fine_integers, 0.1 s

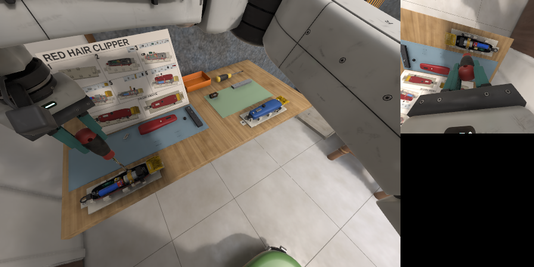R 751 292 1065, -1 0 -100, -43 90 0, 31. Base. Head -28 54. Camera 506 161 1304, 51 -27 -81, -47 -88 0
75120,29219,106533,6943,-30495,28,3094,0,0,0,-4883,9502

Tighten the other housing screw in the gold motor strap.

75004,29286,106530,14420,-27781,89,2123,-5,15,1,-4880,9501
